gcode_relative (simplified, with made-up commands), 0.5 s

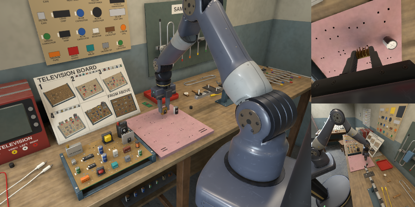R 526 -178 50, 0 0 -100, -28 -96 0, 31. Base. Camera -31 540 564, 57 -67 -47, -78 -63 -4

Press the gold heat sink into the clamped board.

G91 G1 X10.7 Y50.6 Z76.6 A0.0 B0.0 C0.0 S0.2
